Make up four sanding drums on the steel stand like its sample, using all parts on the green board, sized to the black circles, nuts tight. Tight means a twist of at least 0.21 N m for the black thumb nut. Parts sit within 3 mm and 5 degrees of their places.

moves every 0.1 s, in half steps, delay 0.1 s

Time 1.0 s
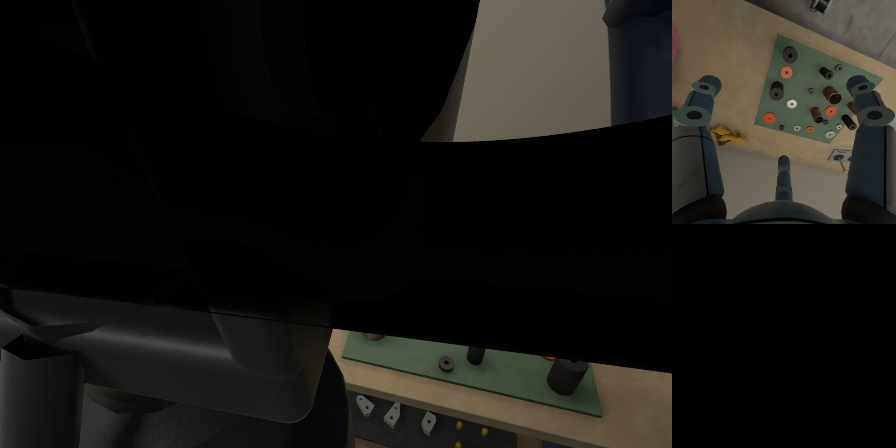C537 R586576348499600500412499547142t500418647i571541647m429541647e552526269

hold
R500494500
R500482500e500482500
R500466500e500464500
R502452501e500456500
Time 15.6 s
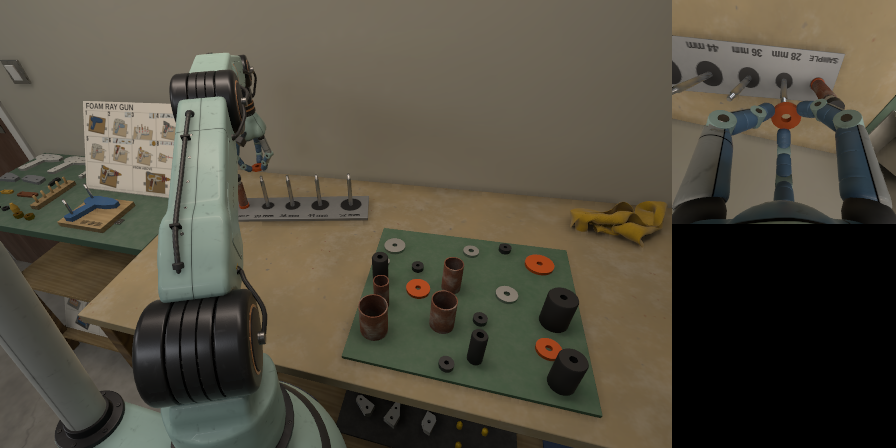C537 R433625488500600500414500551031t500479646i522513646m479512647e445549402

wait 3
Rt500503499i494498498m506497498
hold
hold
R502516497
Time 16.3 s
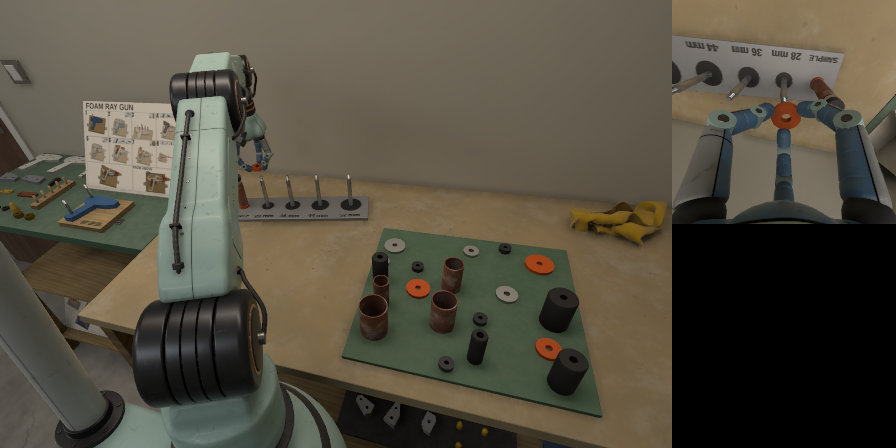C537 R433624488500600500414500551031t500479646i522513646m479512647e445549402

R506532494
R505530496
R501522498
R500518500
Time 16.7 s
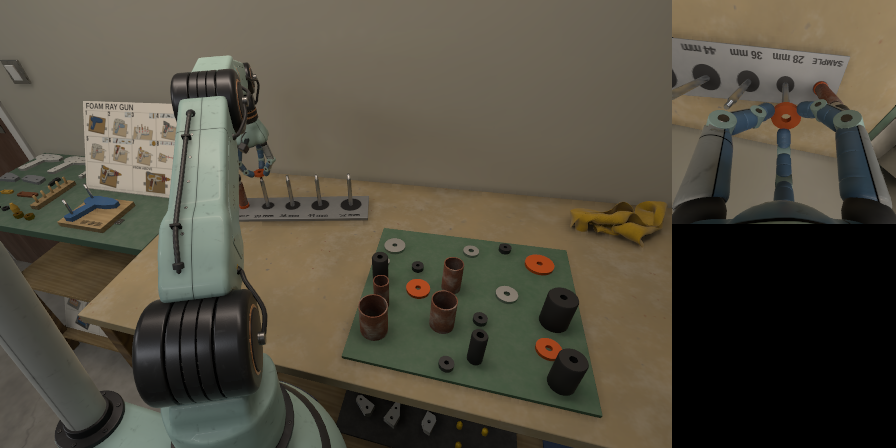C537 R434629487500600500414500551031t500479646i521513646m479512647e445549402

R500520500
R500524500
R500530500
R500546500
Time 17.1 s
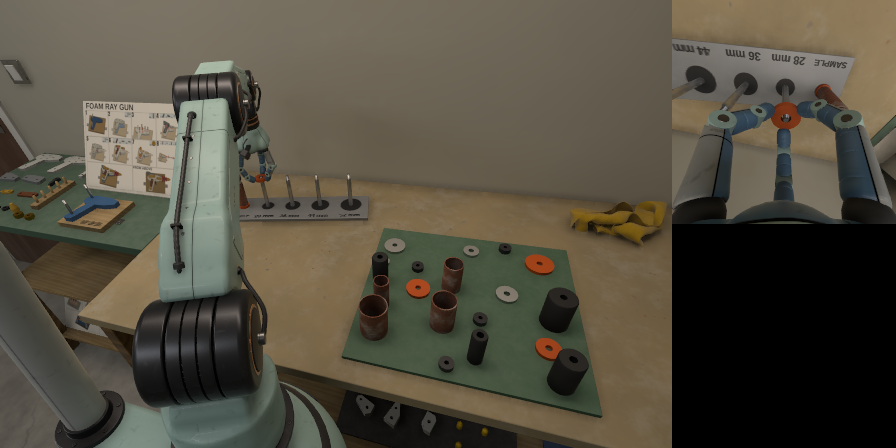C537 R434634487500600500414500551031t500479646i521513646m479512647e445551403

R500562500i495496498
R500574500
R500576500
R500562500
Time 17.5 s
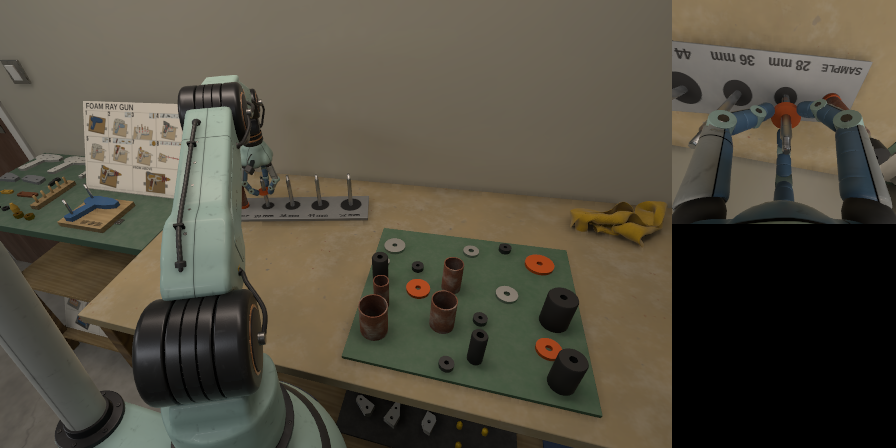C537 R434647487500600500414500551031t500479646i522513646m479512647e445556405

R500538500
R500524500
R500514500
hold
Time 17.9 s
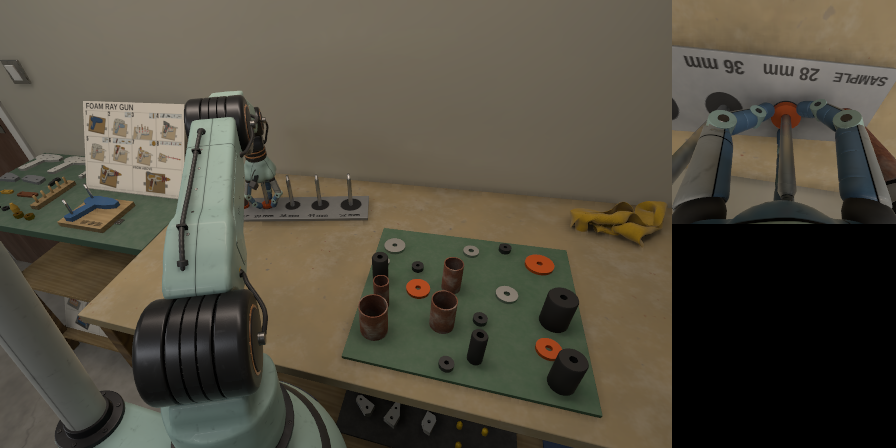C537 R434656487500600500414500551031t500479646i522513646m479512647e445561407

hold
R500504500t500502500i498499499m503499499
R500502500t500501500i499500500m501500500
R500500500t500498500i502501500m498501500
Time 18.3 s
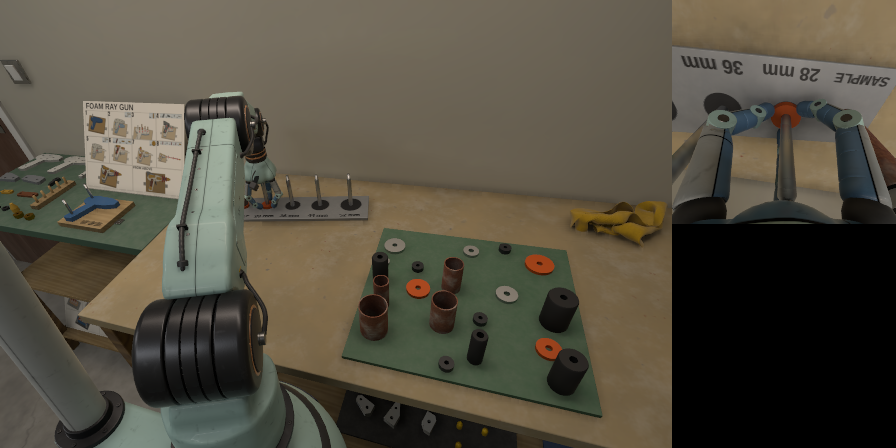C537 R434657487500600500414500551031t500479647i522513646m479512647e445561407

R500498500t500496500i504502500m496502500
R500488500t500487500i509505500m491505500
R500476500t500486500i510505500m491506500
R500456500t500490500i506503500m493504500
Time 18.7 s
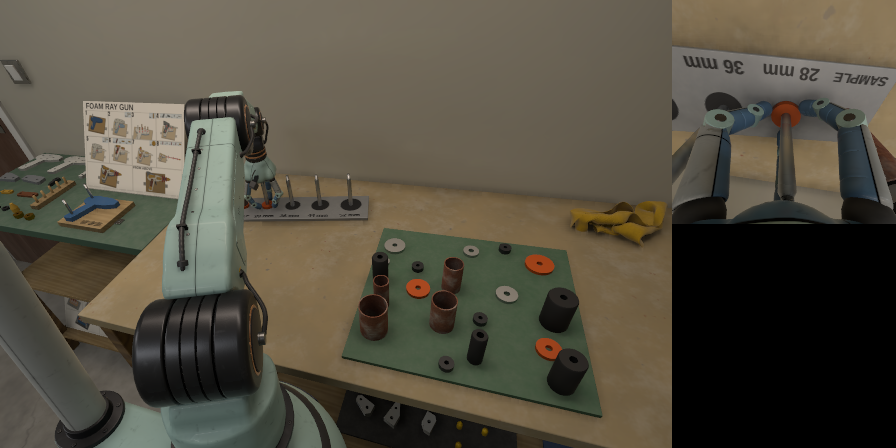C537 R434656487500600500414500551041t500473647i526515646m475514647e445561407

R500438500
R500416500
R502402497
R517402484
